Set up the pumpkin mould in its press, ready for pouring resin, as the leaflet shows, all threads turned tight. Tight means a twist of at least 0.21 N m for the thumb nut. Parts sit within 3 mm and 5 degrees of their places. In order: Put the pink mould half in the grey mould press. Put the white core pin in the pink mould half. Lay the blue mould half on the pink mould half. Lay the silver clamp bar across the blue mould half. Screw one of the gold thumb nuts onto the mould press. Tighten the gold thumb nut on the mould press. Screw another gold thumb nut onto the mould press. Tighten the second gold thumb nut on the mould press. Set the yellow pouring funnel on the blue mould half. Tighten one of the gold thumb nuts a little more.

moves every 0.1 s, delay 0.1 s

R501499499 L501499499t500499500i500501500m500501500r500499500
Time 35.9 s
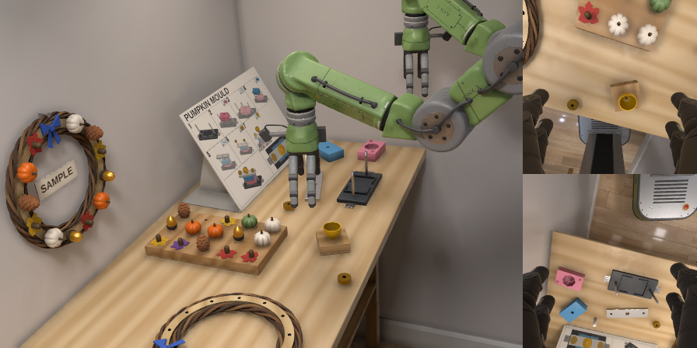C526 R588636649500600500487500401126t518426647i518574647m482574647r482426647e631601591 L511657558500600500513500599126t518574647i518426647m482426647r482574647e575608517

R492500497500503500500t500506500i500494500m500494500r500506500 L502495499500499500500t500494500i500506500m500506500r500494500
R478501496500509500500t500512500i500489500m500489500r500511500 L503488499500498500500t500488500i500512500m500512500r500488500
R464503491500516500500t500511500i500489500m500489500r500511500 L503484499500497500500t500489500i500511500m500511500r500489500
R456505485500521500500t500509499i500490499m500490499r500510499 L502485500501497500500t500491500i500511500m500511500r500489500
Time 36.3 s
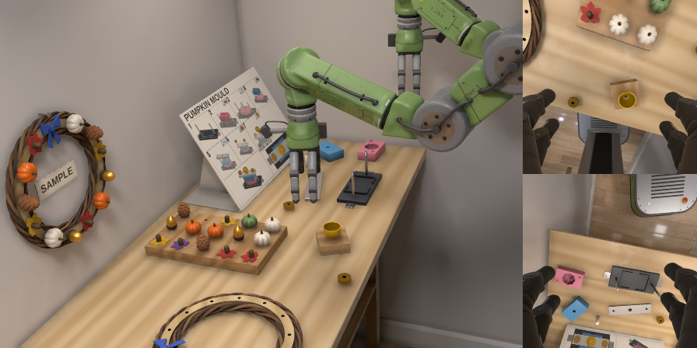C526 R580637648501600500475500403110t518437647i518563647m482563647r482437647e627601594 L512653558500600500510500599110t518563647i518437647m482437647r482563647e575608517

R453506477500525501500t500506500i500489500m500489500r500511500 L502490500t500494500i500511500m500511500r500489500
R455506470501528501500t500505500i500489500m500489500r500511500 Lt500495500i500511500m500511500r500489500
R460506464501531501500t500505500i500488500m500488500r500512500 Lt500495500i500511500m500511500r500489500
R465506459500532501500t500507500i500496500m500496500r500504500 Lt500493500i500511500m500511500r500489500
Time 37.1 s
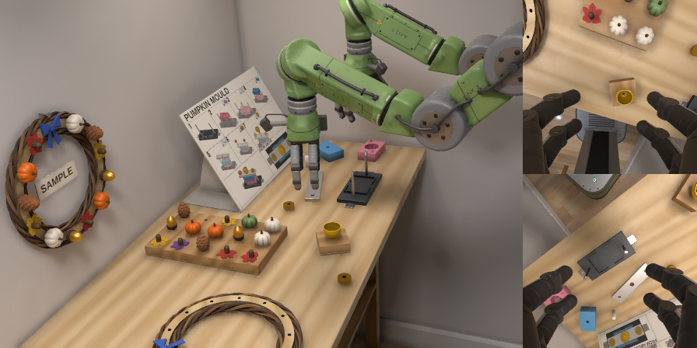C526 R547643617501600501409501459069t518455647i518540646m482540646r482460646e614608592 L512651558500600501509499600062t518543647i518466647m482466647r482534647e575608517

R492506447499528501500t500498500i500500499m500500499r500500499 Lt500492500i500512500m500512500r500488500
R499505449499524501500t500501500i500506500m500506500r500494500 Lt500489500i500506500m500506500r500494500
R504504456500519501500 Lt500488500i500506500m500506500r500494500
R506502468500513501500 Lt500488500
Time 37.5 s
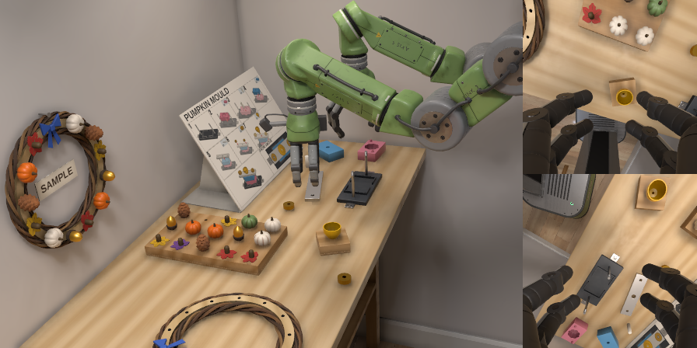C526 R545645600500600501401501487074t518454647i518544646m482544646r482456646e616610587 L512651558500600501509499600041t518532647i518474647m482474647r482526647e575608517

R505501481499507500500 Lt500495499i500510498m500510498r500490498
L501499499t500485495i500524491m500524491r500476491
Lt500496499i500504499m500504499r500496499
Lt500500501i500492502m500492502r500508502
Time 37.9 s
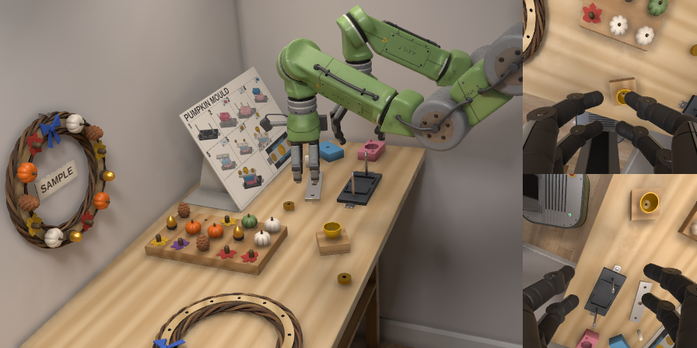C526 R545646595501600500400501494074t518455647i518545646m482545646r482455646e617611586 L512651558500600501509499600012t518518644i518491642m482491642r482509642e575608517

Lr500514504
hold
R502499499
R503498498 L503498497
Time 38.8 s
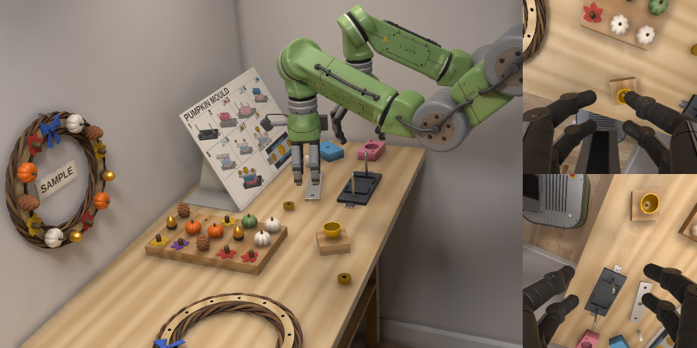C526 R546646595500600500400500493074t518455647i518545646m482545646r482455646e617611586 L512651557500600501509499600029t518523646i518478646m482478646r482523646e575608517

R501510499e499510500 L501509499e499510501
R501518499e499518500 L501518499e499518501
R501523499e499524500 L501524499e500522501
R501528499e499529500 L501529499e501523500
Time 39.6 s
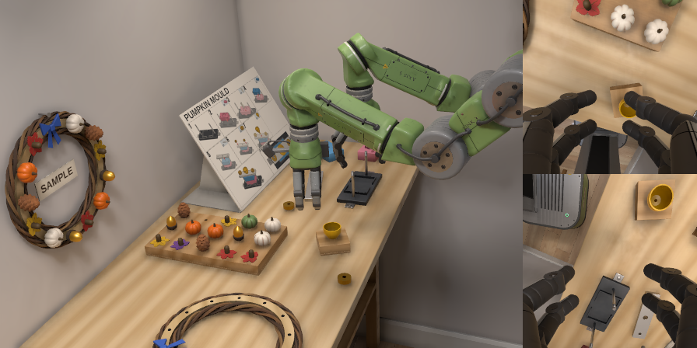C526 R546664595500600500400500494074t518455647i518545646m482545646r482455646e617627586 L512669557500600501509499600029t518523646i518478646m482478646r482523646e575624517

R501520499e499522500 L501520499e499521501
R501521499e499522500 L501521499e499521501
R501517499e499518500 L501517499e499520501
R501509499e499511500 L501509499e498514501
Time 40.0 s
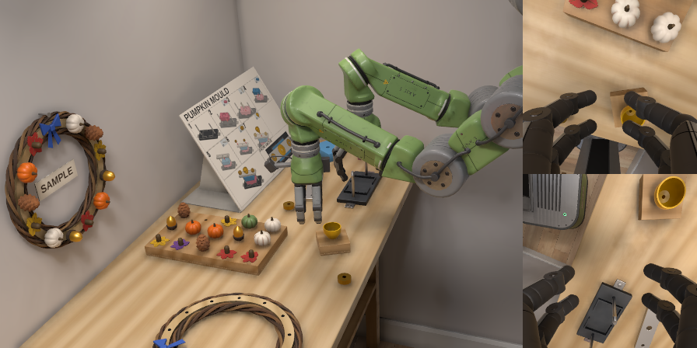C526 R546671595500600500400500493074t518455647i518545646m482545646r482455646e617636586 L512677557500600500509499600029t518523646i518478646m482478646r482523646e575633517

hold
hold
hold
hold
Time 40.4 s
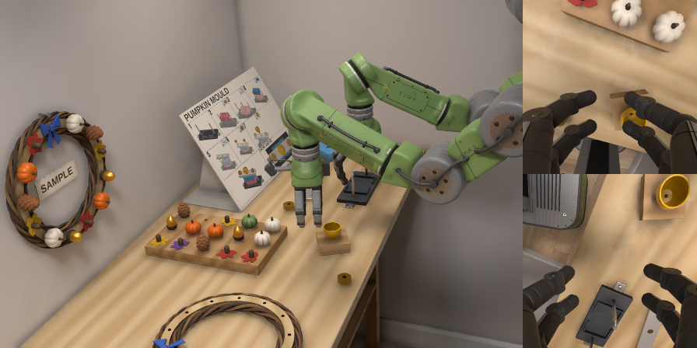C526 R546672595500600500400500493074t518455647i518545646m482545646r482455646e617637586 L512677557500600501509499600029t518523646i518478646m482478646r482523646e575635517

hold
B502499496
B509495486
B518489471
L499501502499500500500 B526483457
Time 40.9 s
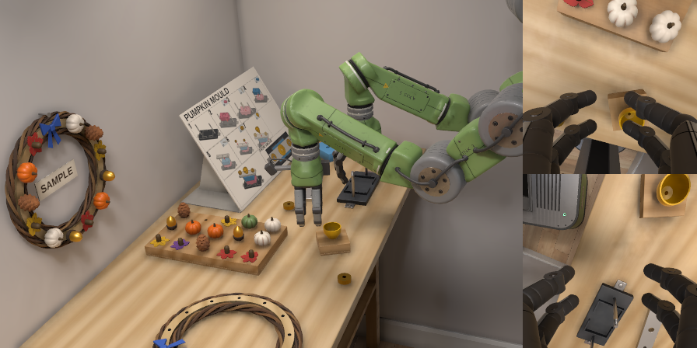C526 R546671598500600500400500496074t518455647i518545646m482545646r482455646e616637589 L512677561500600501512499599029t518523646i518478646m482478646r482523646e571634522

L498502504 B533478445
B539474435
B543471428
B545469424
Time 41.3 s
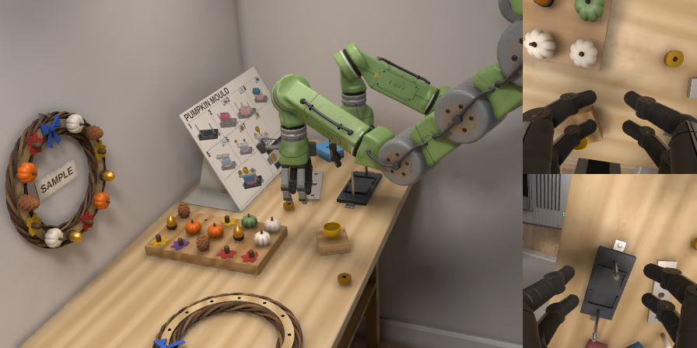C526 R545672627501600500401501513074t518455647i518545646m482545646r482455646e613637607 L505677596500600500528500596029t518523646i518478646m482478646r482523646e558634549

B546468423
B544469424
B541472429
B537475437
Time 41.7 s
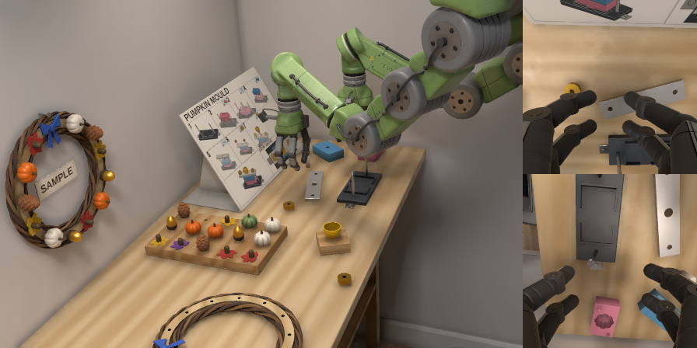C526 R554672668501600499407501536074t518455647i518545646m482545646r482455646e615637629 L508677648500600500550500586029t518523646i518478646m482478646r482523646e548635584

B532479447
B524484459
B515490473
B507496488
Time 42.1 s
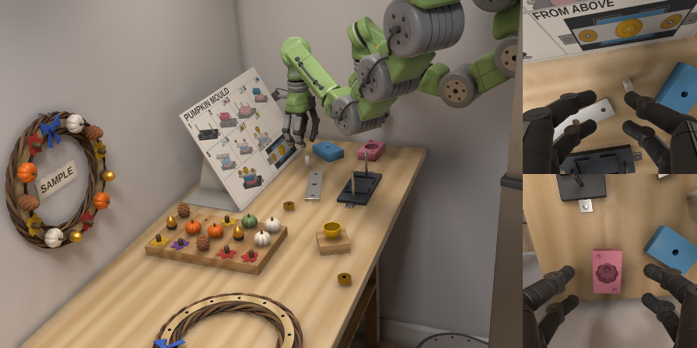C526 R562673687500600499412501547074t518455647i518545646m482545646r482455646e618637641 L514678673500600499560500580029t518523646i518478646m482478646r482523646e546635605

hold
hold
hold
hold
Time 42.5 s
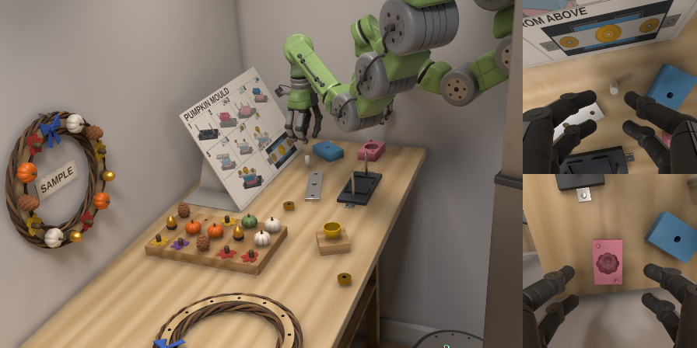C526 R563672687500600500412500548074t518455647i518545646m482545646r482455646e618637641 L514677673500600500561500579029t518523646i518478646m482478646r482523646e546635606

hold
hold
hold
hold
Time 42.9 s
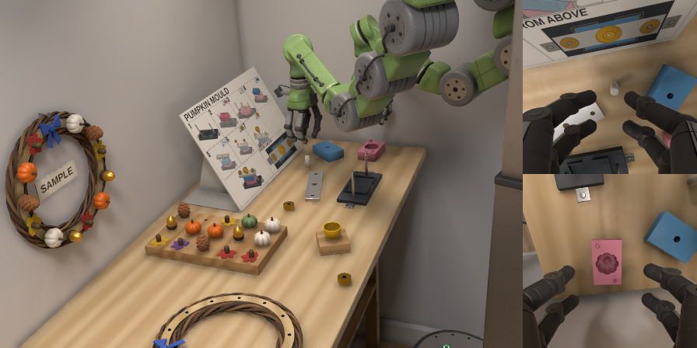C526 R562672688500600499412501548074t518455647i518545646m482545646r482455646e618637642 L514677674500600500561500579029t518523646i518478646m482478646r482523646e546634606

hold
hold
R501513496
R502527493500501500500e507515494
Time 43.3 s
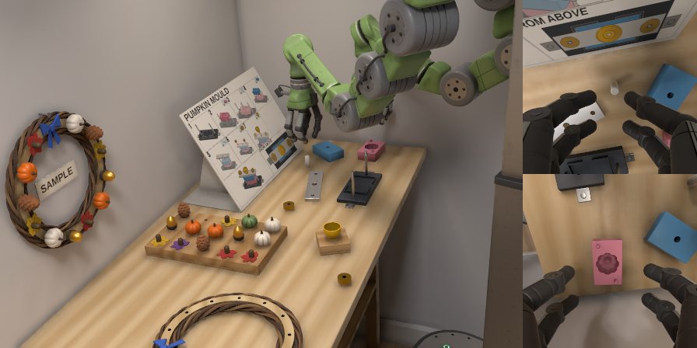C526 R563672687500600500412500548074t518455647i518545646m482545646r482455646e618638641 L514677674500600500561500579029t518523646i518478646m482478646r482523646e546634606

R502531492e509513492
R502524493501501501500
R502513495501501501500
R501504497
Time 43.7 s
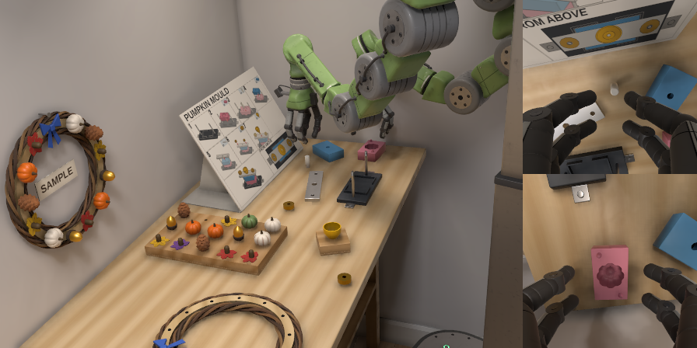C526 R563684685500600500413500549074t518455647i518545646m482545646r482455646e621643638 L514677674500600500561500579029t518523646i518478646m482478646r482523646e546635606

hold
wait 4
R500500499
hold
hold
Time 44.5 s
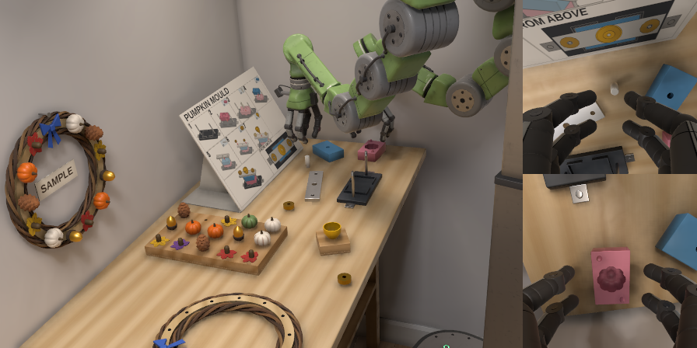C526 R563684685500600500413500550074t518455647i518545646m482545646r482455646e621643638 L514677674500600500561500579029t518523646i518478646m482478646r482523646e546635606

hold
R502508505
R504518510
R504524509500499500500
R502524504t500503500i500497500m500497500r500503500
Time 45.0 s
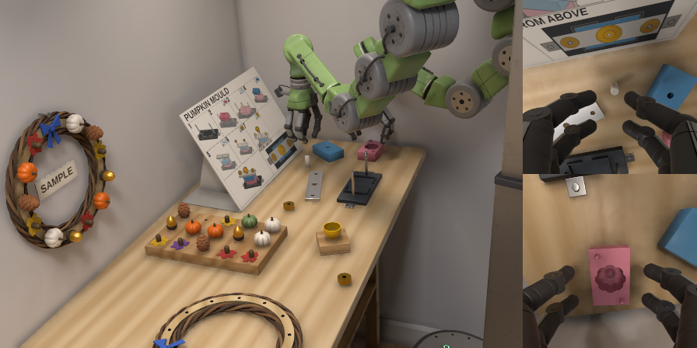C526 R564689687500600500413500549074t518455647i518545646m482545646r482455646e621646639 L514677674500600500561500579029t518523646i518478646m482478646r482523646e546635606

R501521500500500500500t500508500i500491500m500491500r500509500
R501516499t500512500i500488500m500488500r500512500
R500508499t500512500i500488500m500488500r500512500
Rt500512500i500488500m500488500r500512500
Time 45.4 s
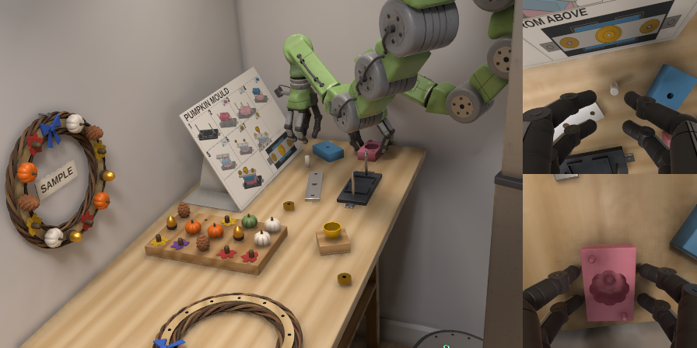C526 R564698688500600500413500549055t518464647i518535647m482536647r482464647e622648639 L514677674500600500561500579029t518523646i518478646m482478646r482523646e546635606

Rt500502499i500496499m500496499r500504499
R501500499t500507497i500488497m500488497r500511497
Rt500512496i500480494m500480494r500519495
Rt500514497i500480495m500480495r500520495
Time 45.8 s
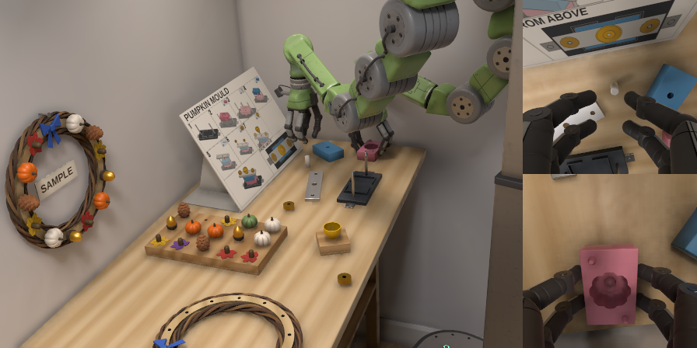C526 R564698688500600500413500549051t518466646i518533646m482533646r482466646e622648639 L514677674500600500561500579029t518523646i518478646m482478646r482523646e546635606

hold
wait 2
L505511498
L509524497
L512533496
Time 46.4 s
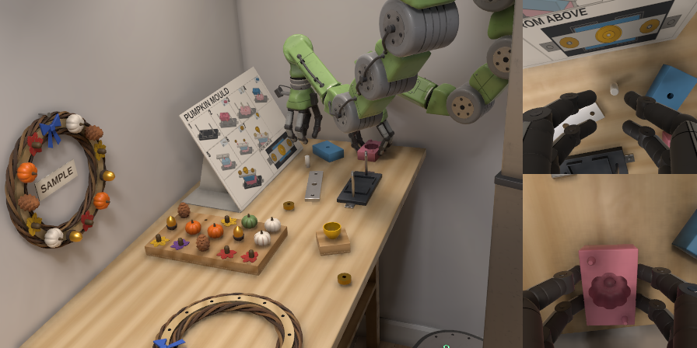C526 R564698688500600500413500549050t518466646i518533646m482533646r482467646e622648639 L516682673500600500561500579029t518523646i518478646m482478646r482523646e547636605

L510532496t500498500i500502500m500502500r500498500
L507527497t500495500i500504500m500504500r500496500
L503519499
L501510499t500495500i500504500m500504500r500496500
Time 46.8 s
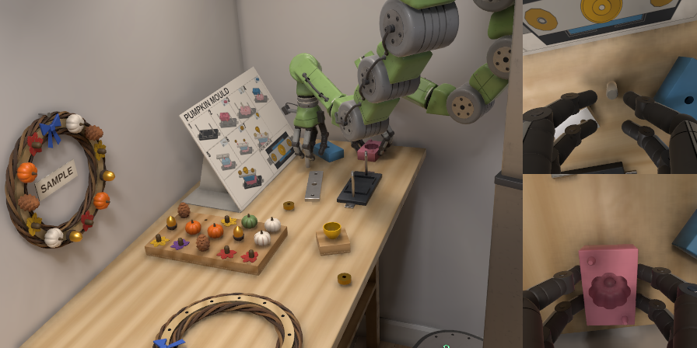C526 R564698688500600500413500549050t518466646i518533646m482533646r482467646e622648639 L519693673500600500561500579023t518519646i518480646m482480646r482520646e549639602

Lt500495500i500504500m500504500r500496500
Lt500495500i500504500m500504500r500496500
Lt500495500i500504500m500504500r500496500
Lt500495500i500504500m500504500r500496500
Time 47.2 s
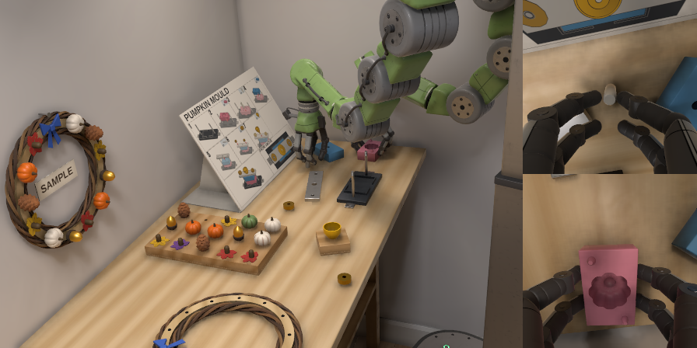C526 R564698688500600500413500549050t518466646i518533646m482533646r482467646e622648639 L519694673500600500561500579012t518513647i518484646m482485646r482515646e549639602

Lt500501500i500499500m500504500r500496500
Lt500501500m500504500r500496500
Lm500504500r500496500
Lm500504500r500496500
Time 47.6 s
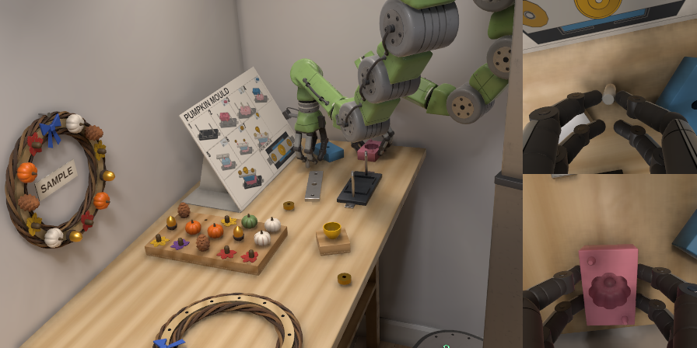C526 R564698688500600500413500549050t518466646i518533646m482533646r482467646e622648639 L519694673500600500561500579014t518513647i518484647m482489646r482511646e549639602

Lm500504500r500496500
Lm500504500r500496500
Lm500504500r500496500
Lt500495498i500507498m500505498r500495498
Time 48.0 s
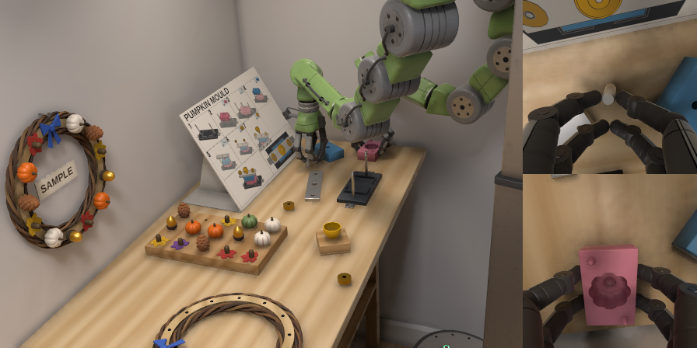C526 R564698688500600500413500549050t518466646i518533646m482533646r482467646e622648639 L519694673500600500561500579014t518513647i518483647m482493647r482507647e549639602

Lt500497500i500502500m500502500r500498500
Lt500499500m500502499r500498499
L500499500t500495498i500507498m500508497r500492497
Lt500491496i500513495m500514493r500486493
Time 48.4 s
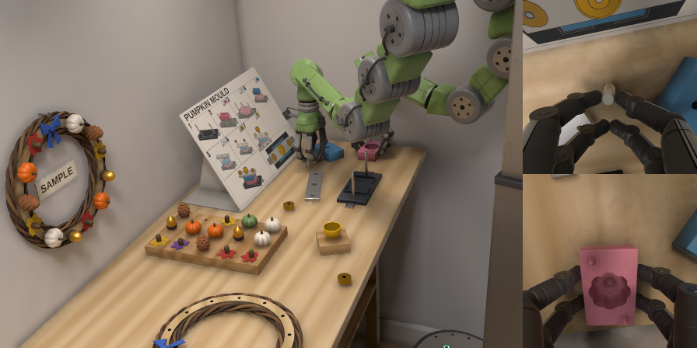C526 R564698688500600500413500549050t518466646i518533646m482533646r482467646e622648639 L519694673500600500561500579012t518512647i518484647m482493647r482507647e549639602

Lt500489495i500517493m500517491r500483491
Li500516493
Lt500489495m500517492r500483492
R500491499 L500492498
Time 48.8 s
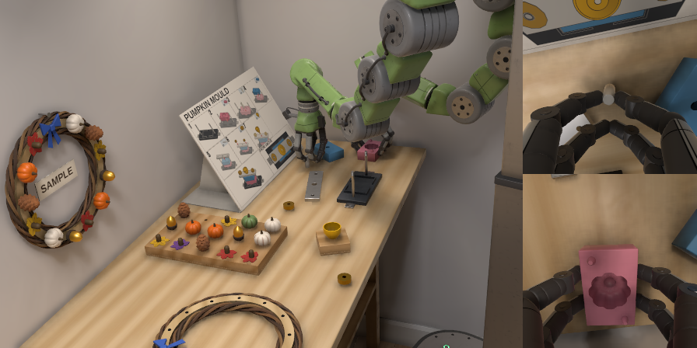C526 R564698688500600500413500549050t518466646i518533646m482533646r482467646e622648639 L519694673500600500561500579009t518511646i518486646m482495646r482506646e549639602

R500476499 L500478498
R498460499 L500463498501499500500
R496449499500499500500 L500452496500498500500
R494452498e489472507 L500454493499497500500e496493506
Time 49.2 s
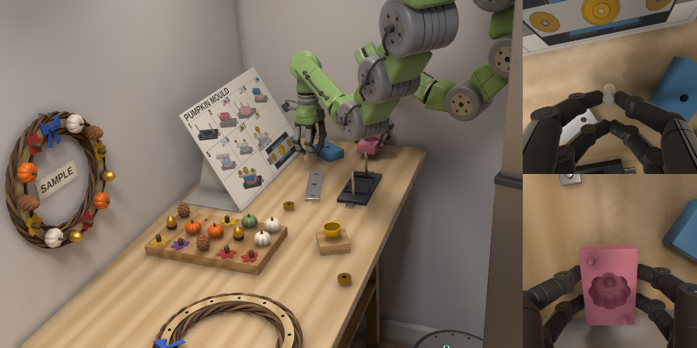C526 R564687688500600500413500549050t518466646i518533646m482533646r482467646e620643640 L518684673500600501560499580009t518511646i518486646m482495646r482506646e548638603

R493464498e491474505 L499466493e495492505
R494476498e493480504 L498478493500498499500e496494503
R494481499500499500500 L498482494
R494482499 L498482493500499500500
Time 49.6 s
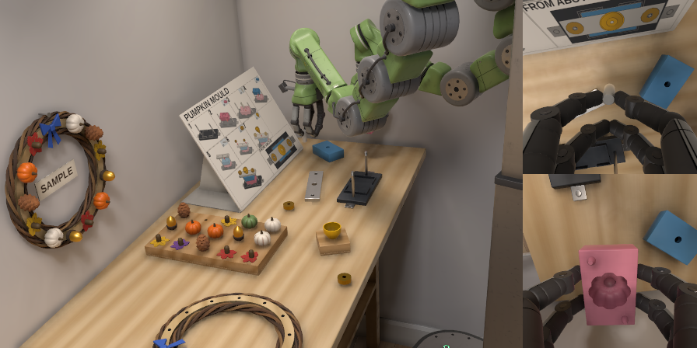C526 R561672688500600500412500548050t518466646i518533646m482533646r482467646e617635642 L517670670500600501558499582009t518511646i518486646m482495646r482506646e547636604

R494481498 L499481492499499500500
R492477498 L498479488500498500500
R486472497500499500500 L495474481500497500500
R480467495 L493472474500497500500
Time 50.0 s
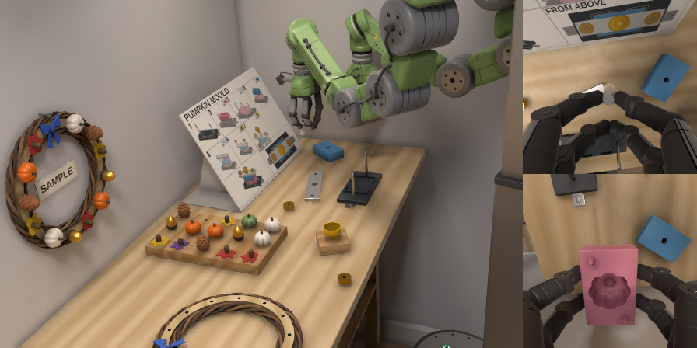C526 R558665688500600500412500547050t518466646i518533646m482533646r482467646e614628644 L517664667500600500556500583009t518511646i518486646m482495646r482506646e547628600

R472464492500499500500 L490472465500497500500
R465462488500499500500 L487476455500496501500
R460465481500498500500 L486482448500495501500
R458471473 L485489446500495500500
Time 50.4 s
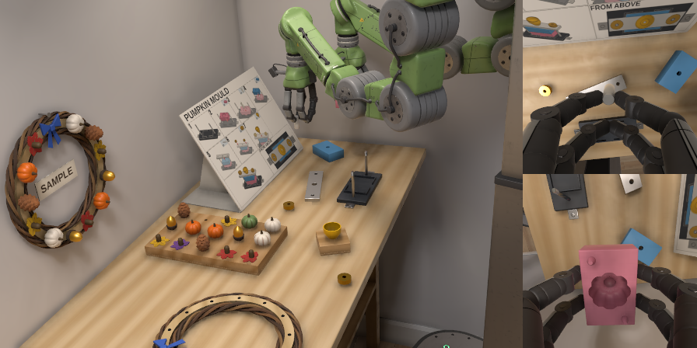C526 R545651685501600499411501546050t518466646i518533646m482533646r482467646e604614647 L511654651500600500552500586009t518511646i518486646m482495646r482506646e549619587

R462479464500498501500 L484496445500495500500
R469487455 L484501445500495500500
R481497448500499501500 L485509447499496500500e509503470
R494505445500499501500 L486518450499496500500e510507474
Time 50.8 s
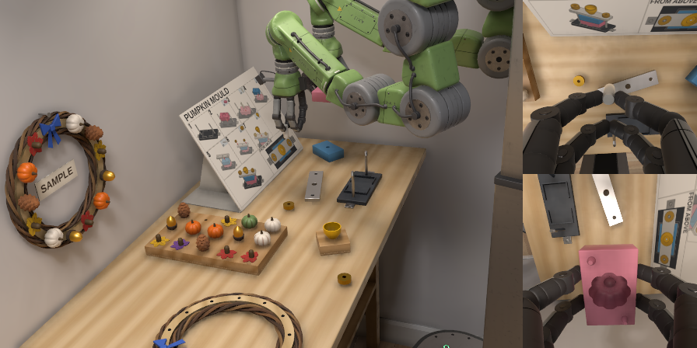C526 R529643670500600500410501544050t518466646i518533646m482533646r482467646e596608643 L504653629500600501545499589009t518511646i518486646m482495646r482506646e552619573

R506513446500498501500 L489528458499496501500
R515520449 L493537470500497501500
R519528456499498500500e513514490 L496537483500498500500e506522491
R522536463 L498529493499498500500
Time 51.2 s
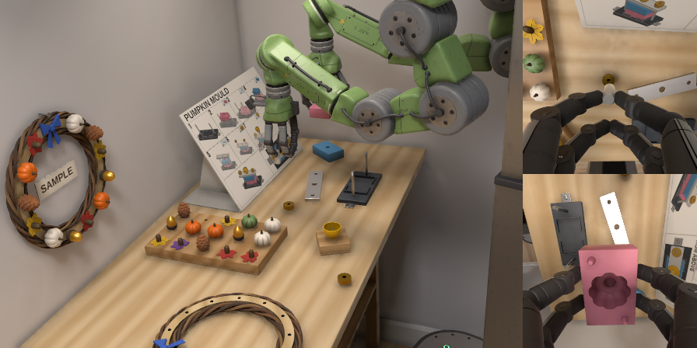C526 R531650648500600500409500542050t518466646i518533646m482533646r482467646e603616634 L499666614500600501541499591009t518511646i518486646m482495646r482506646e555627565

R520541472 L500516499
R516546481500499500500 L501506501
R509539490e513525497
R505528495
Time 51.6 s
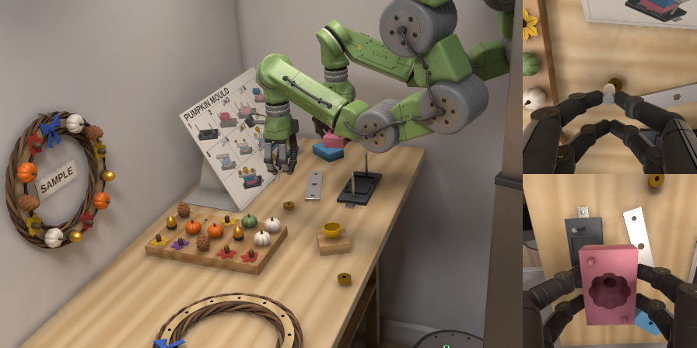C526 R537669637500600500408500540050t518466646i518533646m482533646r482467646e611628631 L498673613500600500540500592009t518511646i518486646m482495646r482506646e555629565

R502514498
R501505500
hold
hold
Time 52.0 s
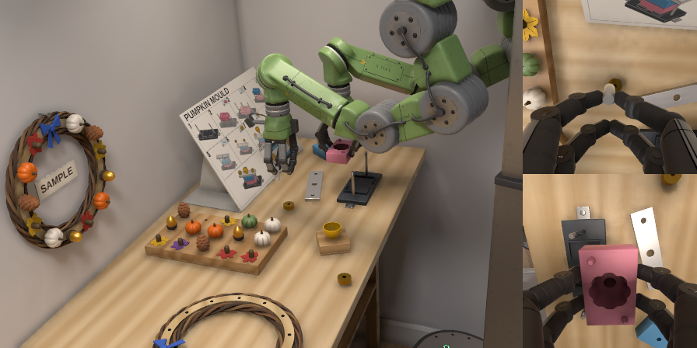C526 R537673637500600500408500540050t518466646i518533646m482533646r482467646e612630631 L498672613500600500540500592009t518511646i518486646m482495646r482506646e555629565

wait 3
R502499500 L502500500
hold
hold
R503497500 L501499500
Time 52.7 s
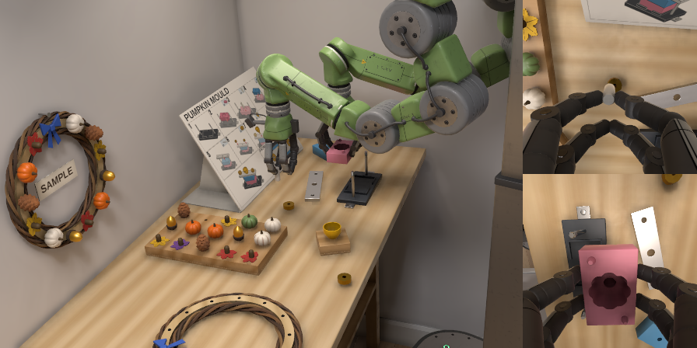C526 R538673637500600500408500540050t518466646i518533646m482533646r482467646e612630631 L498673613500600500540500592009t518511646i518486646m482495646r482506646e556629565

R511488498
R520483497
R526502496500499500500
R528528495
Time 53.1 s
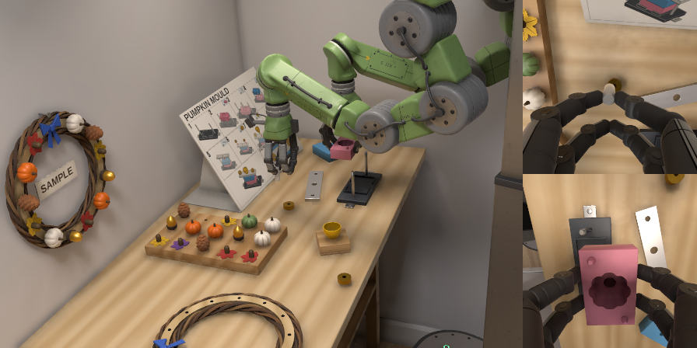C526 R543669636500600500408500540050t518466646i518533646m482533646r482467646e618630630 L498673613500600500540500592009t518511646i518486646m482495646r482506646e556629565

R520545496
R509546499
R502538500
R500526500
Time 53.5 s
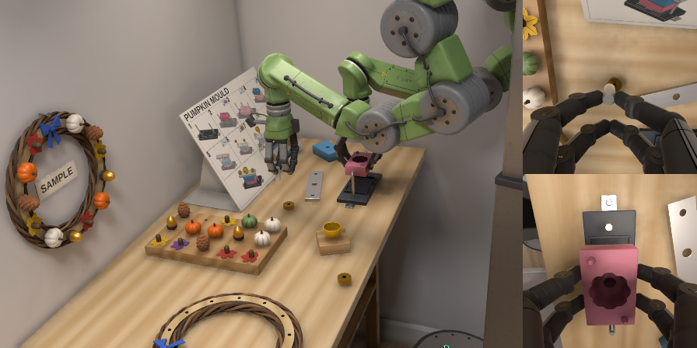C526 R549687635501600500408501539050t518466646i518533646m482533646r482467646e624640629 L499673613500600500540500592009t518511646i518486646m482495646r482506646e555629565

R501513499
hold
hold
hold
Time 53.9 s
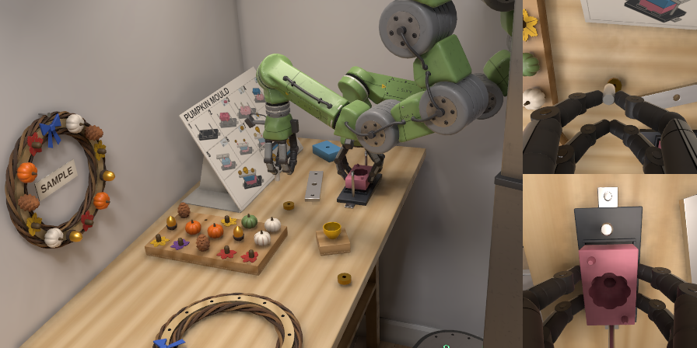C526 R549692634501600500408501539050t518466646i518533646m482533646r482467646e625641629 L498673613500600500540500592009t518511646i518486646m482495646r482506646e556629565

hold
R500500500
R500501499
R500503499
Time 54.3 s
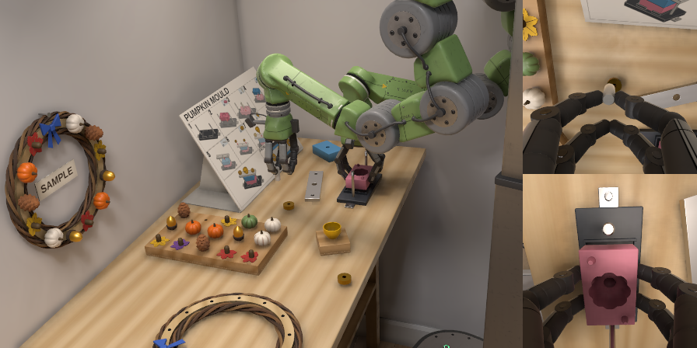C526 R549692634500600500408501539050t518466646i518533646m482533646r482467646e625641629 L498673613500600500540500592009t518511646i518486646m482495646r482506646e555629565

R501504499
R501504500
R501503500
R501503500
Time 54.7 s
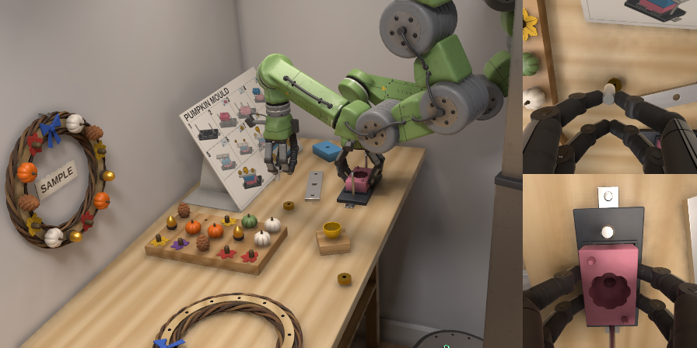C526 R549694634500600500408501539050t518466646i518533646m482533646r482467646e625642629 L498673613500600500540500592009t518511646i518486646m482495646r482506646e556629565

R501503500
R501502500
hold
hold
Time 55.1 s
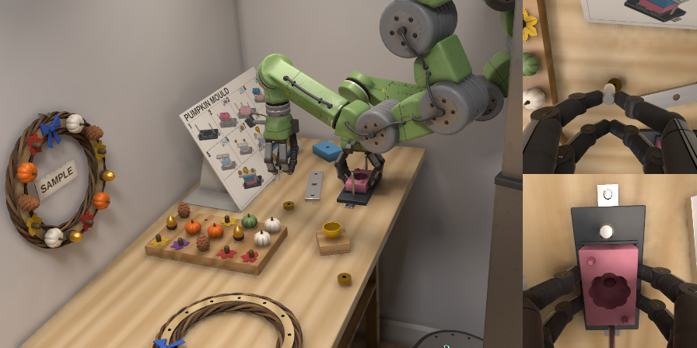C526 R549695634500600500408501539051t518466646i518533646m482533646r482466646e625642629 L498673613500600500540500592009t518511646i518486646m482495646r482506646e555629565

Rt500506499i500490498m500490498r500510498
R501500500500499500500t500499500i500499500m500499500r500501500
Ri500501500m500501500r500499500
R501500499500500500500t500499500i500502500m500501500r500499500
Rt500498500i500502500m500502500r500498500
Rt500497500i500502500m500502500r500498500
R500500500t500496500i500505500m500505500r500495500
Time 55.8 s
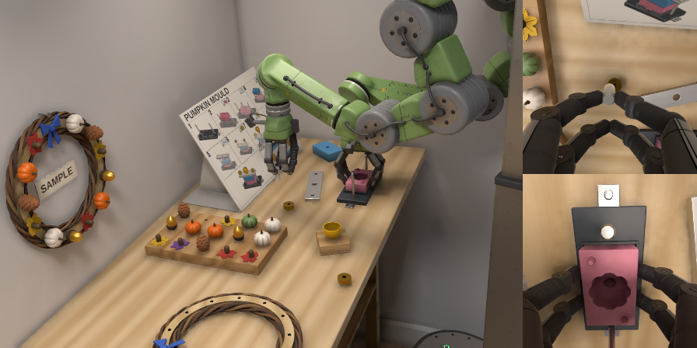C526 R549695634501600500408501539056t518464646i518536646m482536646r482464646e625642629 L498673613500600500540500592009t518511646i518486646m482495646r482506646e555629565

Rr500496500
Rt500498500
R501497500
R501486500
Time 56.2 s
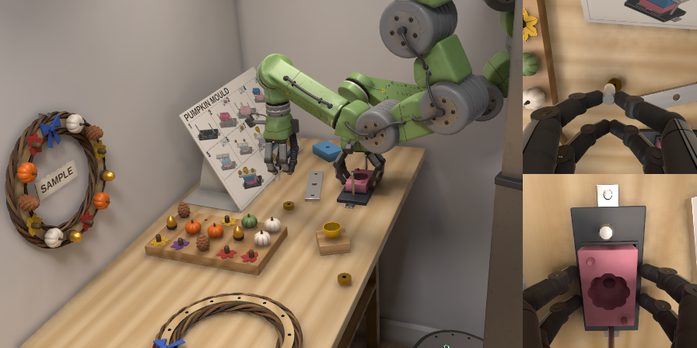C526 R549695634501600500408501539064t518460646i518540646m482540646r482460646e625642629 L498673613500600500540500592009t518511646i518486646m482495646r482506646e555629565

R501474500t500497500i500503500m500503500r500497500e498487500 L503498500e500501500
R500464502500496500500t500495500i500505500m500505500r500495500e498490500 L516493500e509498495
R499461507500491500500e495497500 L531488502e518495490
R494465522500480500500 L545489505
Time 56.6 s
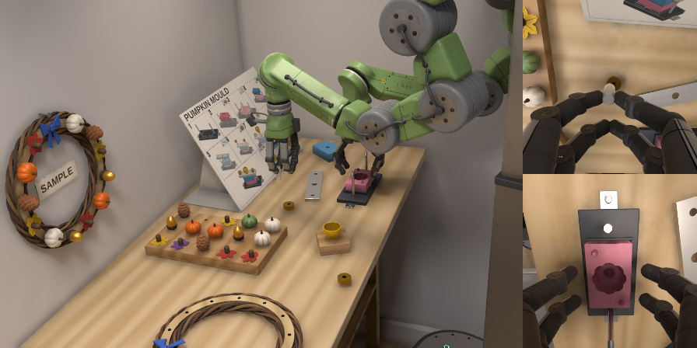C526 R549684635500600500406500535071t518456646i518543646m482543646r482457646e623639630 L502671613500600500540500592009t518511646i518486646m482495646r482506646e559629563

R488471538500469500500 L553492510
R484480549500461500500 L556496515499500500500
R484489553501458500500 L555500519
R483496554501460500500 L553504522499500500500
